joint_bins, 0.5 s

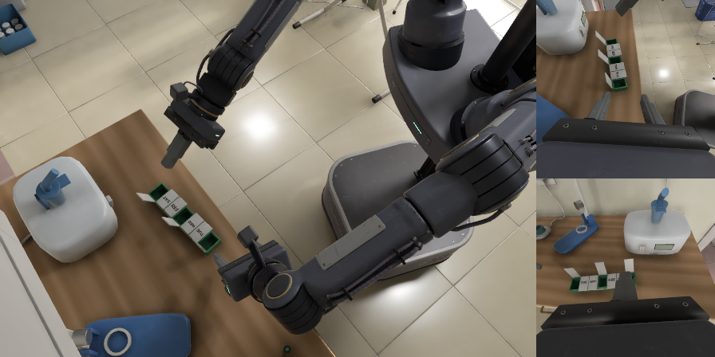R joints -13 64 9 61 -47 12 19, 757 46 115, 71 37 -60, 47 -88 0, 0. L joints 16 59 -5 46 33 71 71, 681 255 89, 25 -67 -70, -96 -24 -10, 54. Torso joints 532. Camera 714 520 877, -16 -44 -88, -96 30 2

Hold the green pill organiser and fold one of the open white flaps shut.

129 131 130 124 128 126 125 0 128 130 128 126 129 127 131 124 128
